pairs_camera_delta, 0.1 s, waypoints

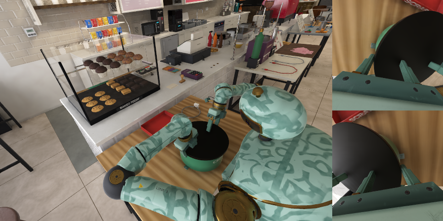R 260 94 851, -13 90 41, 71 -20 67, 71. L 117 187 744, 28 63 72, 66 -67 33, 71. Base. Camera 730, -8 -80 -59

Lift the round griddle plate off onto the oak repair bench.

R: position x=-4 y=+0 z=-5 rotation rx=-0.4 ry=-0.6 rz=+0.7 grip=-3 | L: position x=+5 y=-6 z=+0 rotation rx=+1.4 ry=+0.6 rz=-1.0 grip=-3 | base forward=-1 left=+0 turn_left=+0.0
